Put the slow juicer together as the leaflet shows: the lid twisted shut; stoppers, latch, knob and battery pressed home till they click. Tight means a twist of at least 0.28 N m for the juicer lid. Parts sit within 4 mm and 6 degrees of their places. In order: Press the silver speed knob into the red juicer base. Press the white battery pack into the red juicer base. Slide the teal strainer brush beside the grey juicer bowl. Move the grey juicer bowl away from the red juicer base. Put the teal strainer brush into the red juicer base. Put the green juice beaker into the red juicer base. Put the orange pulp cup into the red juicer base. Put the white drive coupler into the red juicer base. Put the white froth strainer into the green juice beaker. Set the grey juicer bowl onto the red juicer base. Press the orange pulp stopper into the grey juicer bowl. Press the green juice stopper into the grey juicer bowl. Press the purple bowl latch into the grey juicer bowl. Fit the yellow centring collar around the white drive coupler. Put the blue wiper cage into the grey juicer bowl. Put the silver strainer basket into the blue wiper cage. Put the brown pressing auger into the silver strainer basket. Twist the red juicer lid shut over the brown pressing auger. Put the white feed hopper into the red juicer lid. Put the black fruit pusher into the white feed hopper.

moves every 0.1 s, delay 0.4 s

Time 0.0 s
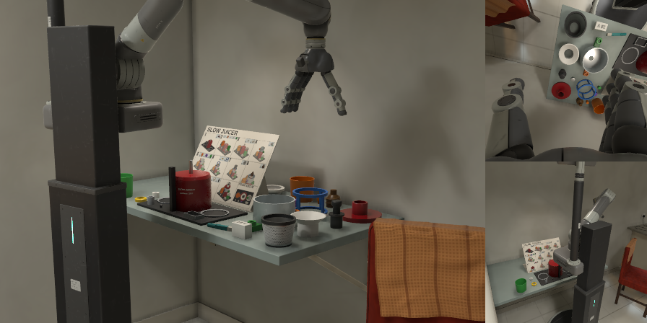C509 R557536733500600500420500560152t500408676i530590678m500590678r470590678e463441714

hold
Ri500503499r500503499
Ri500513494r500513494
Ri500520490r500520490
Ri500528483r500528483
Ri500522485r500522485
Ri500512491r500512491
Ri500506495r500506495
Ri500503497r500503497
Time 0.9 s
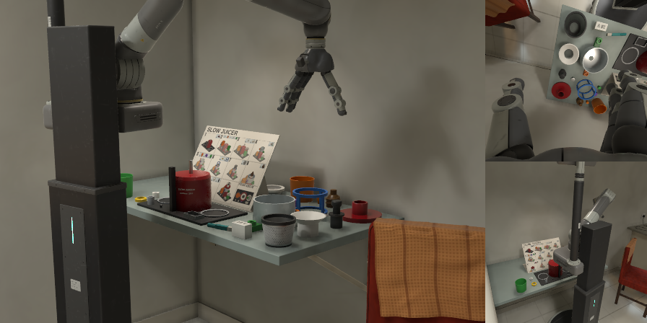C509 R557536733500600500420500560152t500408676i530606671m500590678r470606671e463441714

hold
R500501500i500502498r500502498
R500505500i500504496r500504496e500506500
R500511500i500504496r500504496e500512500
R500517500e500517500
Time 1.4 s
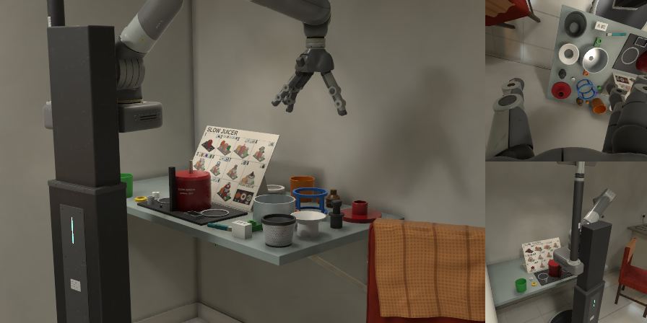C509 R557536733500600500420500560152t500407676i530623658m500590678r470623658e463441714

R500521500i500504496r500504496e500519500
R499525500e501521499
R500524501e501521499
R500521500e500520500
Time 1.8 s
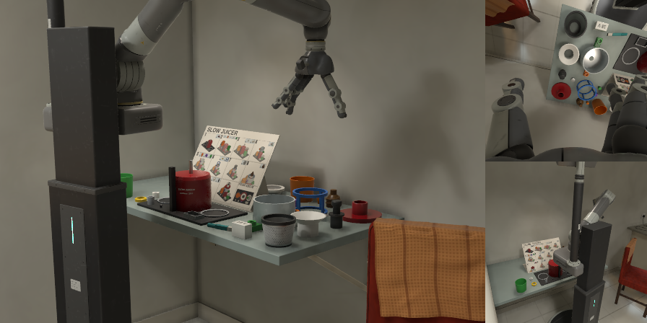C509 R557539733500600500420500560152t500407676i530622659m500590678r470622659e463444714

R500519500e500520500
R500518500e499519500
R500519500e500519500
R500518500e500519500
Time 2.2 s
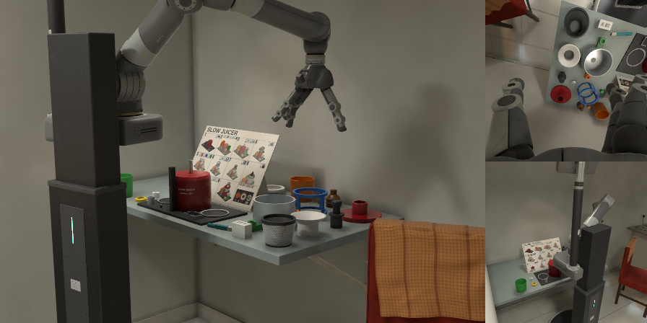C509 R557549733500600500420500559152t500407676i530622660m500590678r470622660e464453714

R499518500e499519500
R499519500e499519500
R500520501e500520500
R500520500e500520500
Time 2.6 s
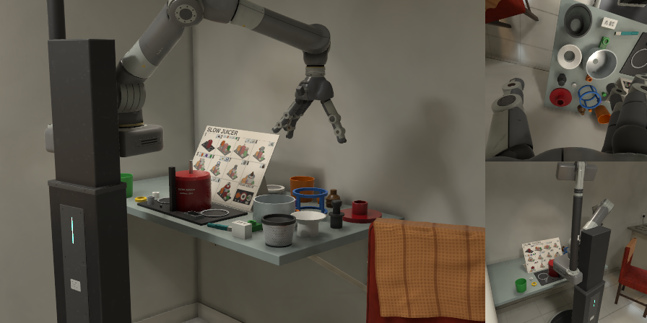C509 R557558733500600500420500560152t500407676i530622660m500590678r470622660e464462714

R500519500e500520500
R500519500e500520500
R500519500e500520500
R500520500e500520500
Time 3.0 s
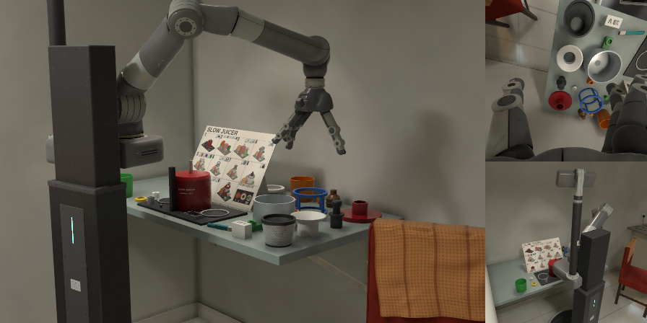C509 R556566733500600500420500560152t500407676i530622660m500590678r470622660e463471714

R500519500e500519501
R500519500e500519501
R500516500e499519500
R500511500e498516501
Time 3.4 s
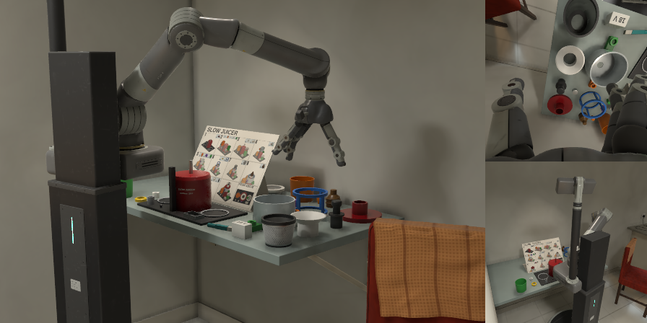C509 R557575733500600500420500560152t500407676i530622660m500590678r470622660e463480714

R500505500e499508501
hold
hold
hold
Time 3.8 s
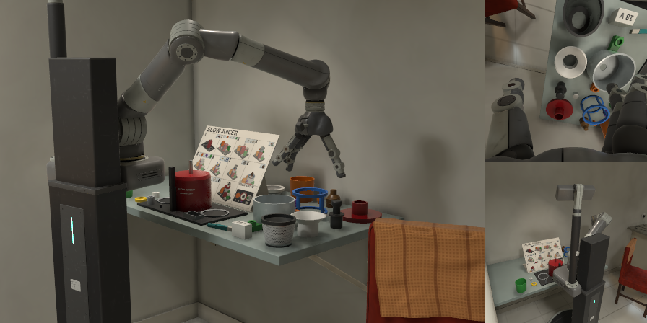C509 R557583733500600500420500560152t500407676i530622660m500590678r470622660e463488714

hold
Rt500501500i500503497m500499500r500503497
R500501498500501500500t500509500m500491500
R501502496501502500500t500512500m500488500
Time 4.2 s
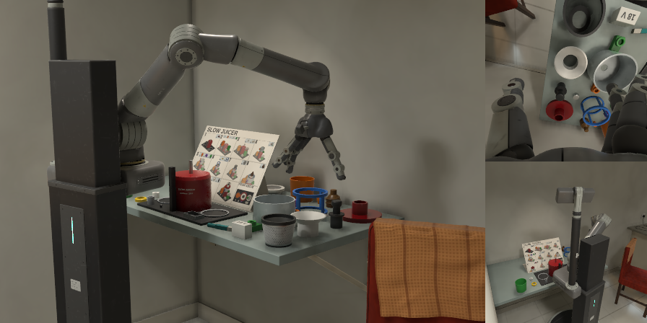C509 R557585733500600500420500560152t500407676i530622660m500590678r470622660e463490714

R501503493501503500500t500511499m500489499
R501503491501504500500t500509499m500490499
R502503490501505499500t500507500m500489500
R503503489501505499500t500507500m500488500
R503504487501506500500t500507500m500488500
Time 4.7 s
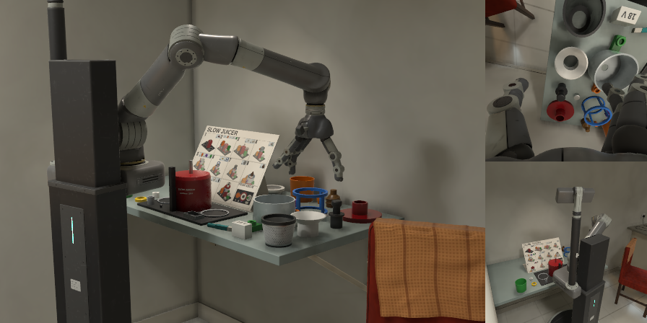C509 R557585732500600501421499561139t500417677i530621660m500580679r470621660e463491714

R503504486501506500500t500507500m500488500
R503505486501507499500t500507499m500488500
R503505485502507499500t500508499m500488500
R503505484502507499500t500509500m500488500
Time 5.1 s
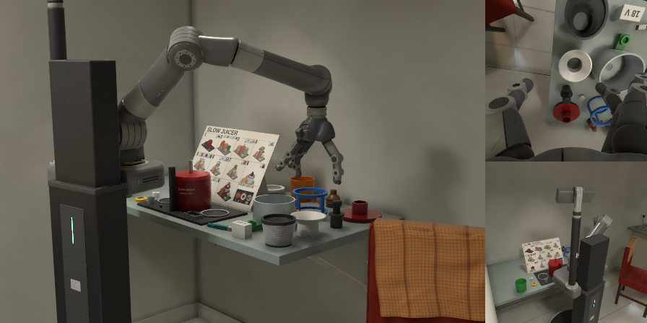C509 R558586728501600502426499567117t500426676i530621660m500566678r470621660e463492712

R503505483501508499500t500509500m500488500
R503505484501508499500t500510500m500488500
R504505484502507498500t500510500m500488500
R504505484502507498500t500510500m500490500
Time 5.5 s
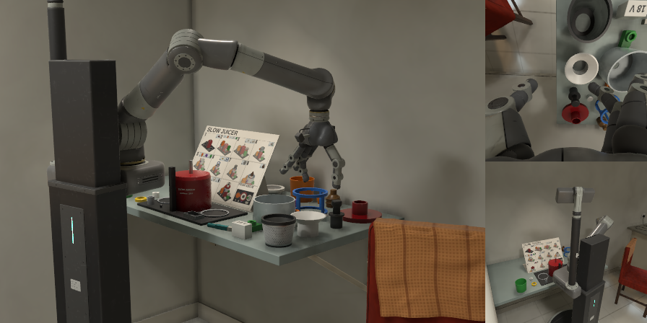C509 R560589721502600505433498574094t500434676i530621660m500552678r470621660e463494709

R503505484501507499500t500510500m500495500
R503505484501508499500t500512500m500497500
R503505484501508499500t500512500m500498500
R503505484501507499500t500512500e499508491
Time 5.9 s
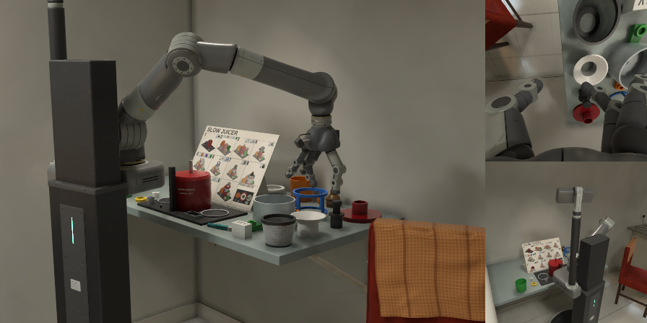C509 R561591714504600507442497582069t500445676i530621660m500537678r470621660e463496706

R504505485501507498500t500504499i500503497m500492498r500503497
R503505484501508498500t500516496i500501499m500473491r500501499
R503505484501508499500t500502500i500504496m500499500r500504496
R503505484502507499500t500515497i500502498m500487496r500502498e501504498
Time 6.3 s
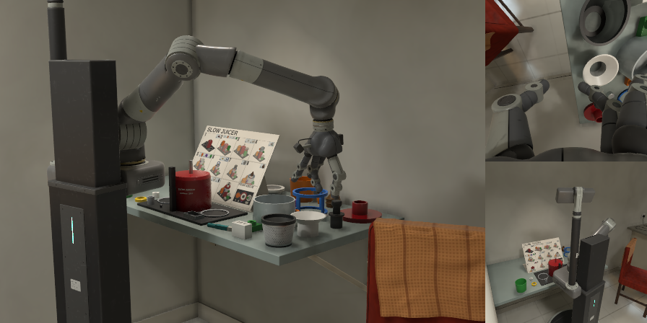C509 R563593707506599508452496588052t500457676i530621660m500533678r470621660e463498704

R504505484502507498500t500498502i500503497m500516505r500503497e501501501
R503504485501507498500m500512503e501500501
R503504485500507498500i500503497r500503497e502501500
R503505486501507499500i500506494r500506494e502501501
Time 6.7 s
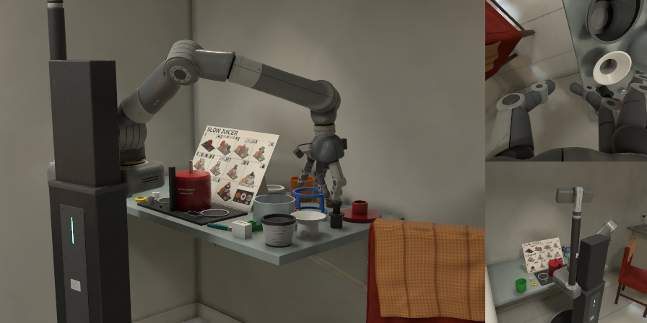C509 R565596700509599509463495593030t500467675i530620661m500520675r470620661e463501700

R502504487501506499500e502501501
R502503489500505499500t500499500
R502502490500505499500
R502503492500504499500
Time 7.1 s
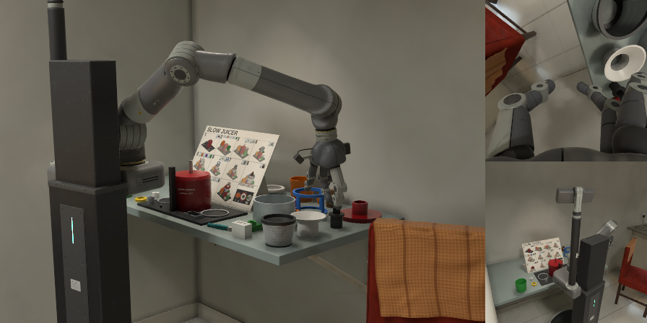C509 R566598693513599510473494596042t500466676i530618663m500531678r470618663e464502701

R502502493500503499500
R501501495500502499500
R501501496500502499500
R500501498e501499502
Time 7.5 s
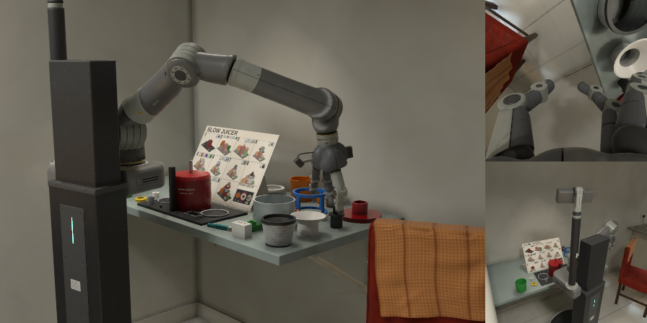C509 R567599688514598510481493598043t500466676i530619662m500532678r470619662e464503700

R500500499e501498503
hold
R500500500500500500500
hold
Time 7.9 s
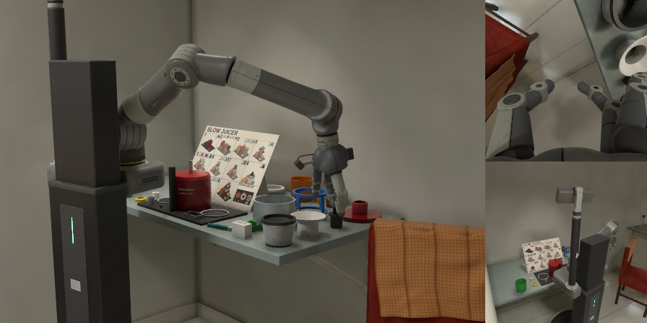C509 R568600686516598509485493599044t500465676i530619662m500532678r470619662e464504700

R500500500 B500500506
B500500517
B500500530
R500500502 B500500541
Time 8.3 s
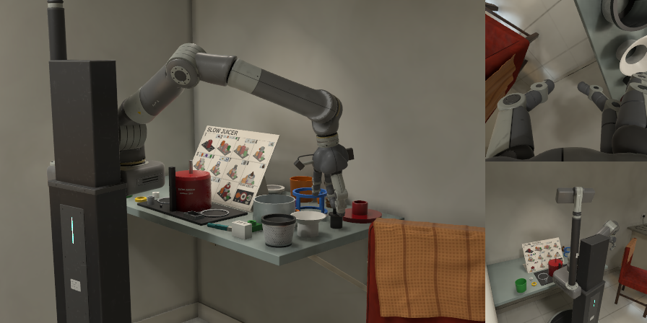C509 R568600686516598509485493599044t500465676i530619662m500532678r470619662e465504700

B500500551
R500499501 B500500560
R500499501 B500500567
B500500571
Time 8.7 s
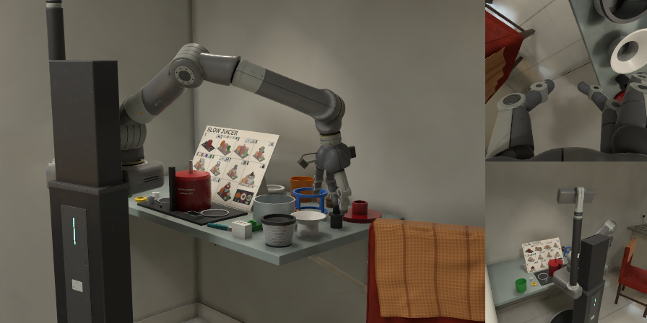C509 R572600697515598511478493597044t500465676i530619662m500532678r470619662e467504703

R500500501 B500500574
B500500576
B500500575
B500500572
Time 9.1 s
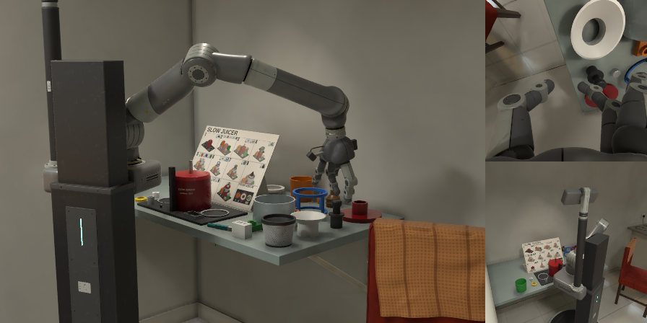C509 R578600731513598513460493591044t500465676i530619662m500532678r470619662e473503717

B500500567
B500500561
R500500499 B500500552
B500500542
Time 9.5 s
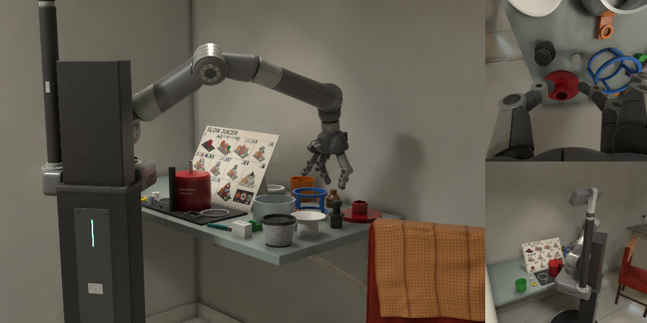C509 R576600773510598516440493580044t500465676i530619662m500532678r470619662e478503735

B500500531
R500500499 B500500519
B499500508
R501499498 B491500501
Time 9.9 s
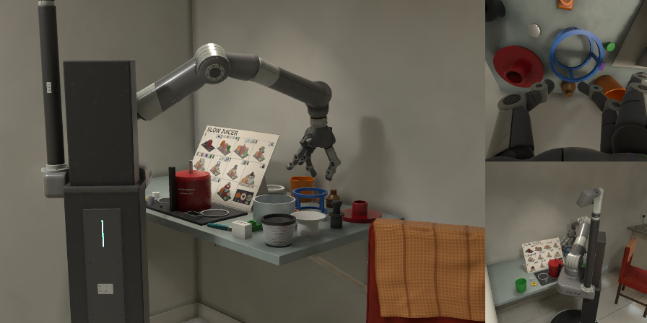C509 R568600804507598517427493568044t500465676i530619662m500532678r470619662e478503750

B477500499
B462500499
B451500500
B447500500
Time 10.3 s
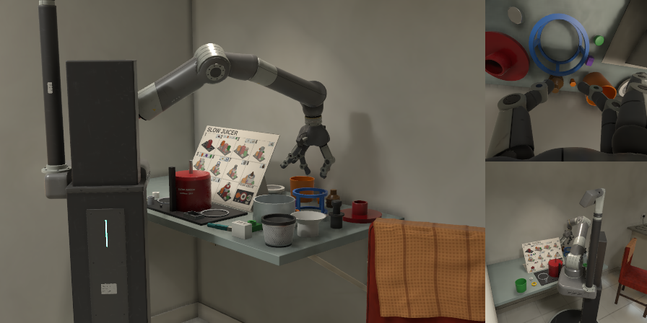C509 R565600812506598517424493564044t500465676i530619662m500532678r470619662e478503756

B449500500
B457500500
B470500500
B486500500
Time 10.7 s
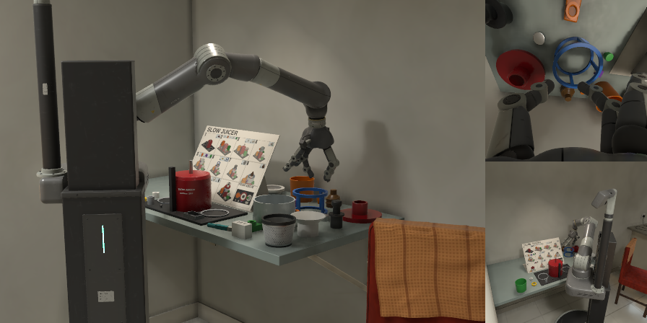C509 R567600794506598517424493564044t500465676i530619662m500532678r470619662e479504740

hold
hold
hold
hold
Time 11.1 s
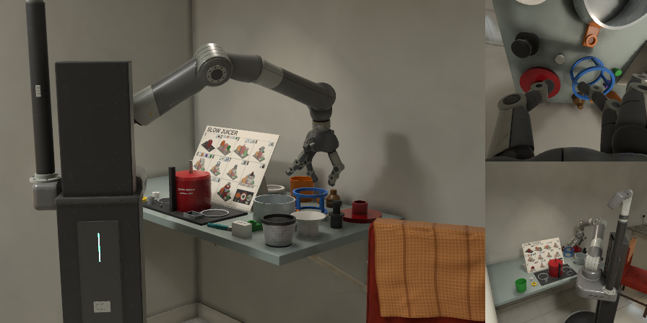C509 R569600777506598518424493564044t500465676i530619662m500532678r470619662e481504721

R500512499
R501525498
R502536495500501500500
R502540494
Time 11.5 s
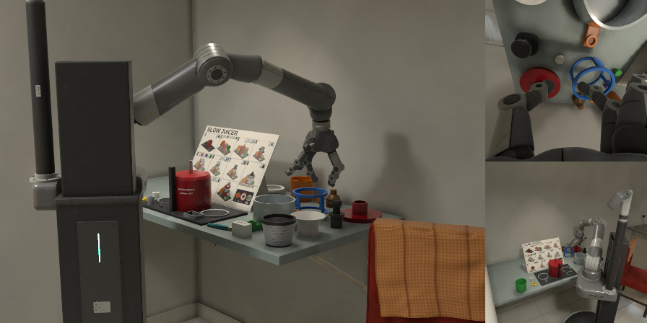C509 R568600777506598518424493564044t500465676i530619662m500532678r470619662e481504721

R501541495500501500500
R501538495
R501528497
R500518499
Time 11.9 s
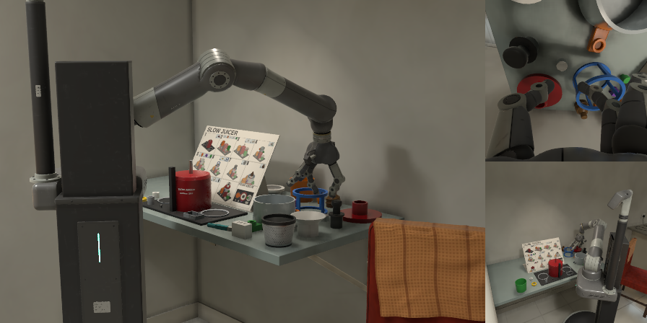C509 R569612776506598517424493565044t500465676i530619662m500532678r470619662e483507720

R500512500
R500510500
R500505499
hold
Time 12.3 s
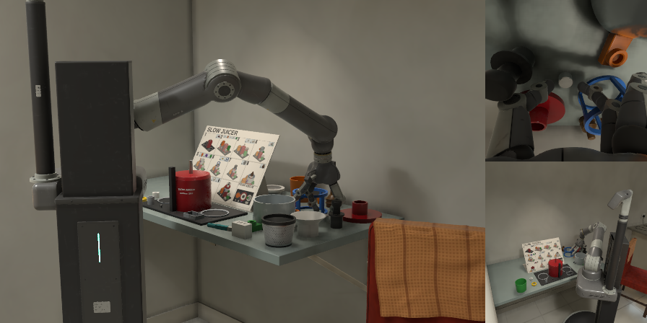C509 R570626774506598517425493565044t500465676i530619662m500532678r470619662e487515720

hold
R499501500501501500500
R499501501t500504500m500496500
Rt500512500m500488500
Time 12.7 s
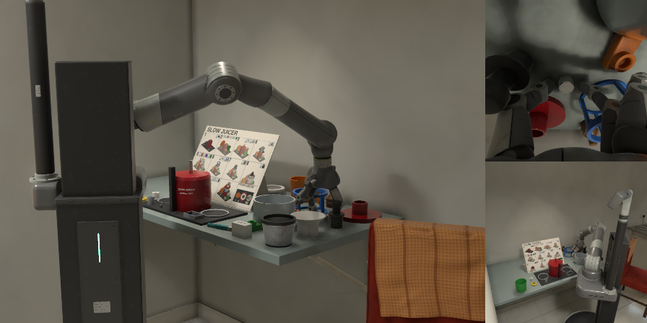C509 R570630774506598517425493565043t500466676i530619662m500532678r470619662e488517720

Rm500488500
Rt500511500m500489500
Rt500503499i500505495m500495498r500505495
Rt500506497i500502498m500489495r500502498
Rt500510496i500498502m500483493r500498502
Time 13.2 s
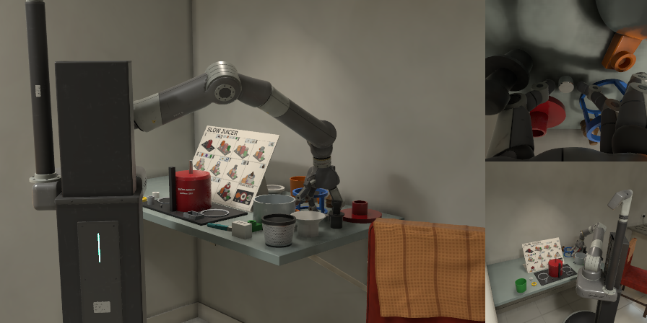C509 R570630774507598518425493566036t500469676i530619662m500528678r470619662e488517720

R499500500500500501500t500511496i500495504r500495504
Rt500512496i500494504m500483494r500494504
Ri500494504r500494504
R500500500i500494504r500494504
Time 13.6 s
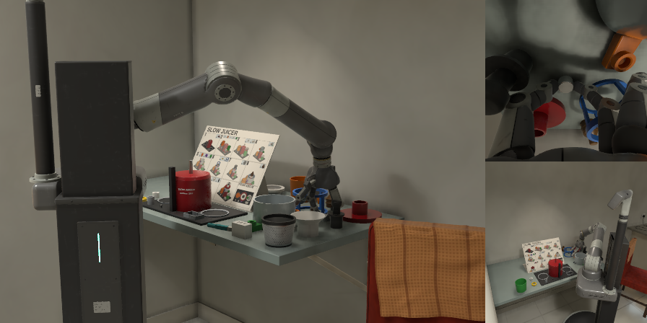C509 R570630774507598518425493566025t500474676i530618662m500522678r470618662e488517720

Ri500492505r500492505
hold
R500498500t500514495i500496502m500479492r500496502
R499488501t500523491m500466484
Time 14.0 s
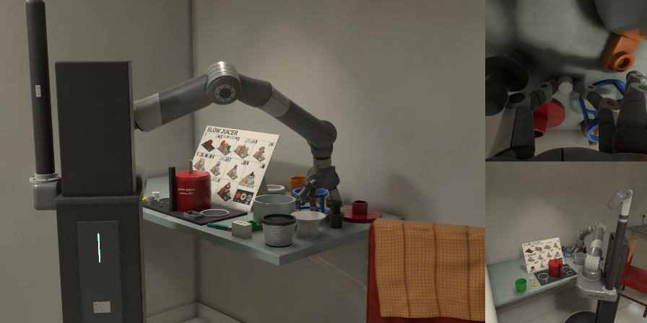C509 R569630774506598518425493566023t500475675i530611668m500522677r470611668e488517720

R497476501500501500500t500529487i500498501m500459478r500498501
R490464503500503500500i500496502m500458478r500496502
R481459505500504500500t500529487i500495502m500458477r500495502e479462504
R470460508500506500500i500496502r500496502e471454511
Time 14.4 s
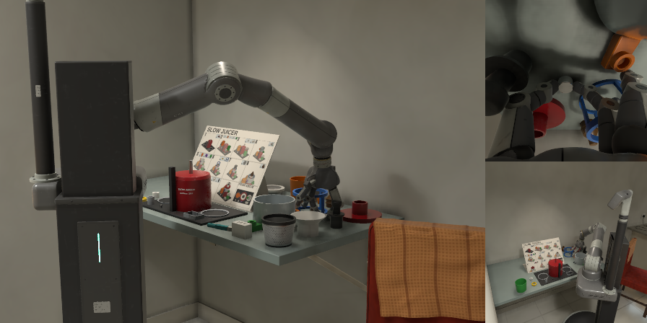C509 R569629775506598518425493566023t500475675i530604672m500521677r470604672e488517720

R462466511500508501500i500496502r500496502e467454513
R458471511500510501500e464456515
R456473512500510501500e462459514
R455474512500510501500
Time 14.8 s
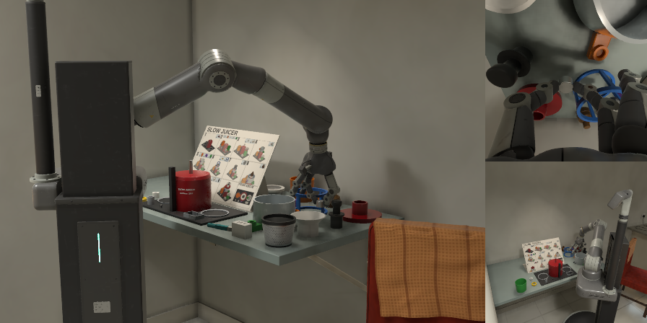C509 R565615776507598518428493569022t500476675i530600674m500521677r470600674e482505720

R455474512500510501500
R455475512500510501500
R455475513500510501500
R454476513499510501500
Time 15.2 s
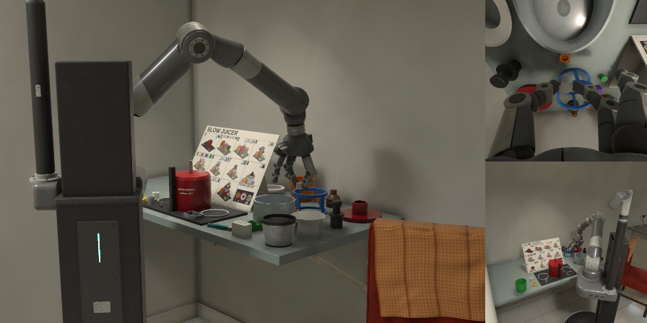C509 R547602780510598517438493578022t500476675i530596676m500521677r470596676e465485726

R454477513499510501500
R453479514500510501500
R452482514500510501500
R452484514500511501500
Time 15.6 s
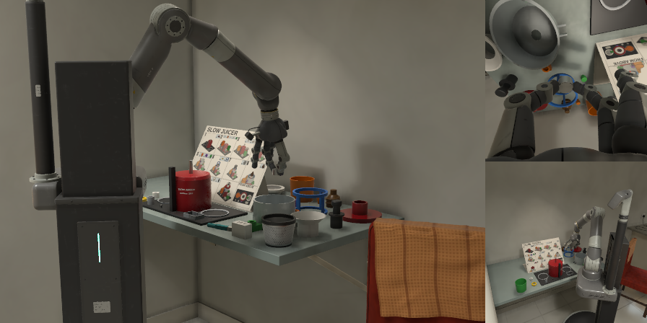C509 R527590785512598515452492587022t500476675i530596676m500521677r470596676e447472729

R451486514500511501500
R450489514500511501500
R450491514500511501500
R450494514500511501500
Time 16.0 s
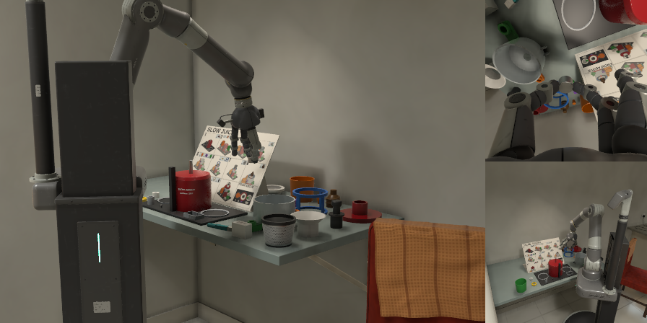C509 R506581791515598513466493594022t500476675i530596676m500521677r470596676e427463732

R449496514500512501500
R449498514500512501500
R449500515500511501500e471501498
R450502515500511501500e474502499
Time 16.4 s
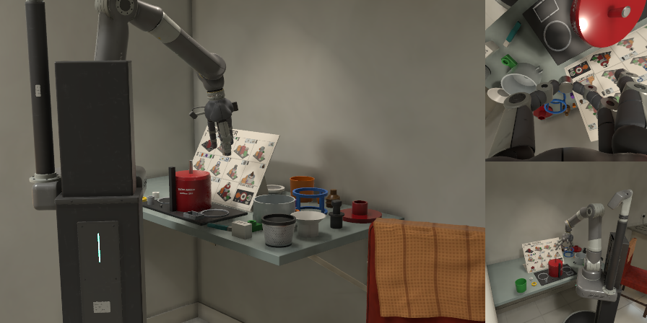C509 R484576797517598510483492598022t500476675i530596676m500521677r470596676e408460732

R450503514499512501500e478502498
R449503514500511501500
R450505514500511501500
R454513513500511501500
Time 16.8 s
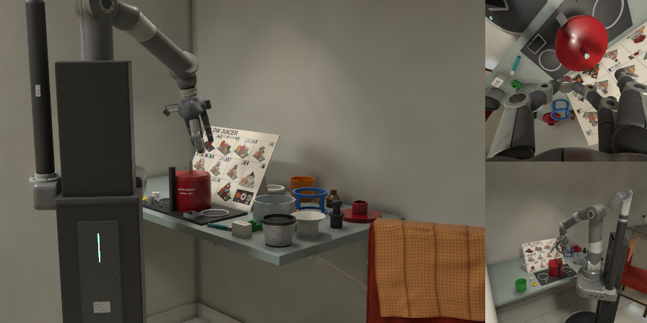C509 R461575803518598508501492600022t500476675i530596676m500521677r470596676e393459731

R461524512500509501500
R475531508500506501500
R488533503
R495534502501501501500
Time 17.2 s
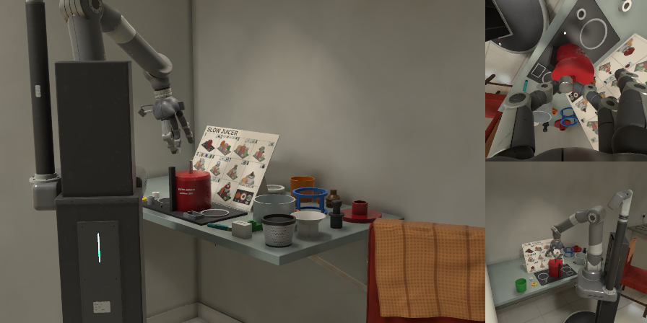C509 R438577808519598503519493598022t500476675i530596676m500521677r470596676e384461730

R497536502
R499539501
R500542500
R499546500
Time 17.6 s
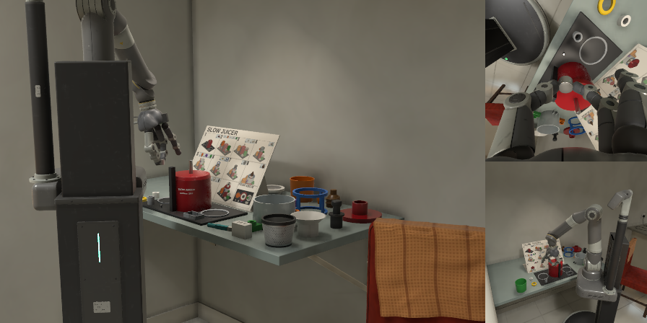C509 R426589811519598501529493596022t500476675i530596676m500521677r470596676e397460735

R499543500
R500533499
R500520499
R501508499
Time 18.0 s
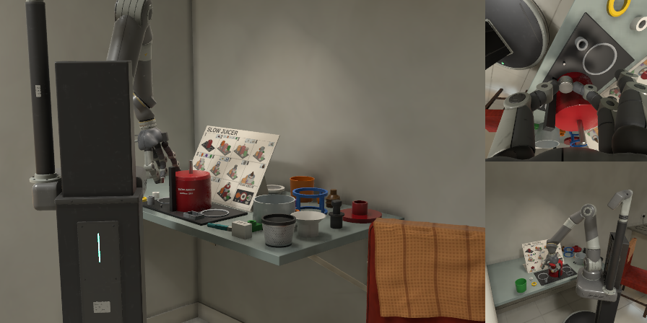C509 R426606812519598501529493595022t500476675i530596676m500521677r470596676e422464746

R501501500
hold
hold
hold
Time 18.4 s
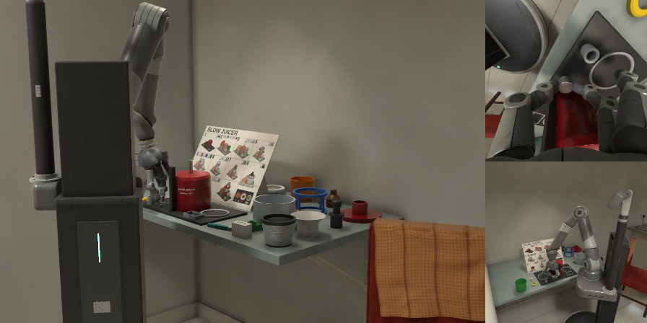C509 R425621812519598501529493595022t500476675i530596676m500521677r470596676e431471759

R501504501
R501508502
R501509501
R500507500
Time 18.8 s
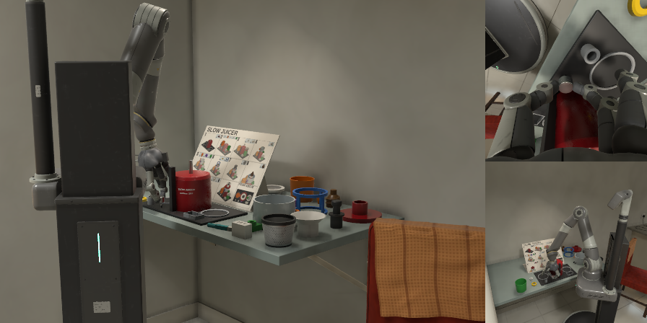C509 R425622812519598502529493595022t500476675i530596676m500521677r470596676e431471760

R500504500
hold
hold
R500499500500500500500
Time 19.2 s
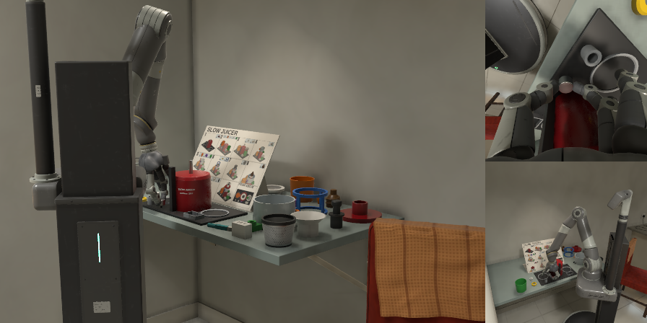C509 R426625812519598502529493595022t500476675i530596676m500521677r470596676e432473762

hold
R500500500
hold
R500503500
R500506500e506505506
R500508500
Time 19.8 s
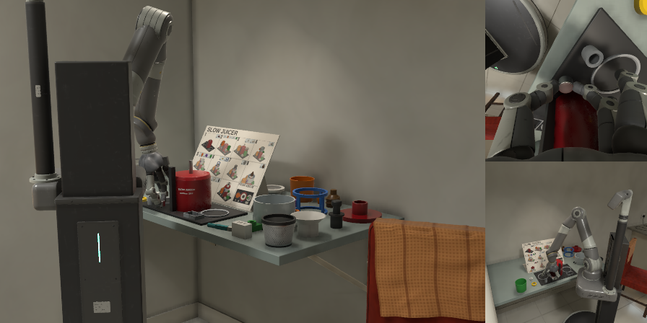C509 R426625812519598501529493595022t500476675i530596676m500521677r470596676e433473763

R500507500
R500509500
R501511500
hold
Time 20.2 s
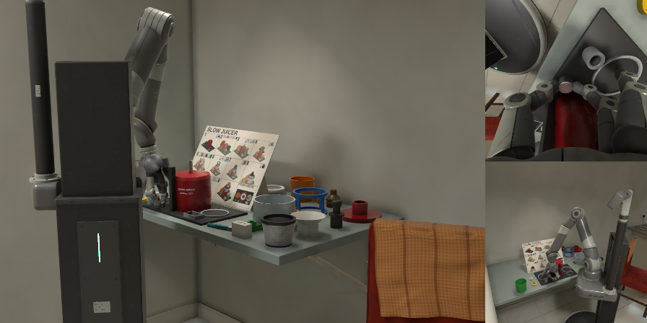C509 R426627812519598501529493595022t500476675i530596676m500521677r470596676e434474764

R501510501
hold
R501510501
hold
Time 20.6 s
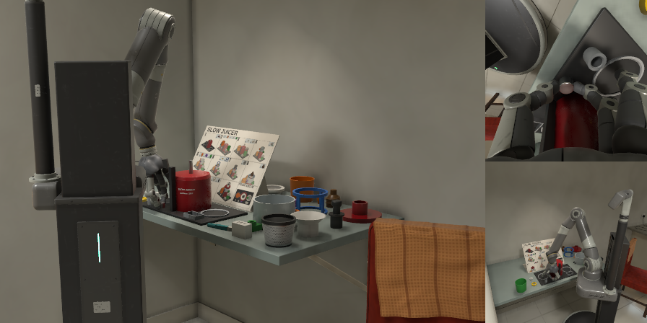C509 R426628812519598501529493595021t500477674i530596676m500522677r470596676e434475766

R501507501
R500504501
R500501501
R500499501
R500499501
hold
